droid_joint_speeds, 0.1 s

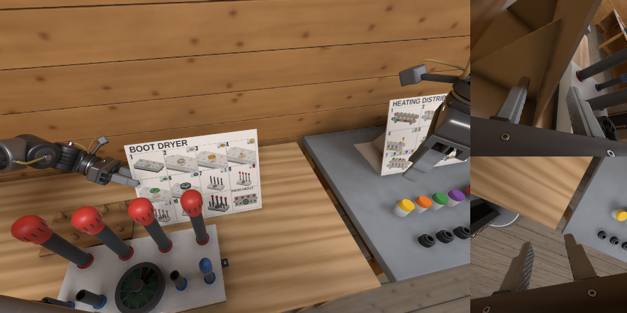R joints 145 38 -120 126 -72 38 -65, 408 -271 423, 0 0 -100, 84 -54 0, 40. L joints 82 68 -117 82 -21 60 -106, 481 384 164, 5 -90 -43, -81 -28 51, 48. Torso joints 819. Base. Camera 130 11 695, 68 10 -73, 14 -99 0

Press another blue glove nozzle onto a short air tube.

[0.00, 0.00, 0.00, -0.01, 0.00, 0.00, -0.01, 0.64, 0.31, 0.06, -0.24, -0.31, -0.29, 0.40, -0.26, 0.57, 0.000, 0.000, 0.000, 0.00]
